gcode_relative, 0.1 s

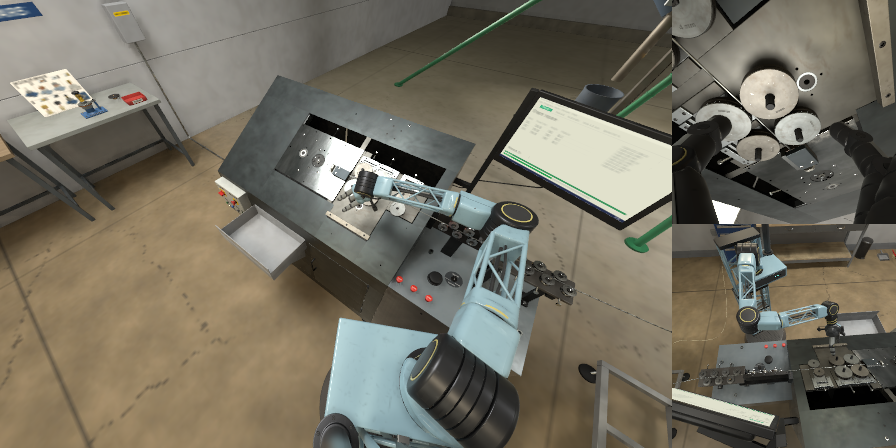R 823 203 1139, 60 -1 -80, -40 86 -32, 111, tips 0 -72 176, 30 125 157, 0 63 178, -30 124 158. Base. Camera 14 215 1940, 60 10 -79, 16 -99 0

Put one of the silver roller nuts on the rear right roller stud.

G91 G1 X-14.0 Y-17.1 Z-3.0 A-2.3 B-0.1 C3.3 S94.4
M100 (thumb) 0.0 2.4 0.2
M100 (middle) 0.0 -3.4 0.0
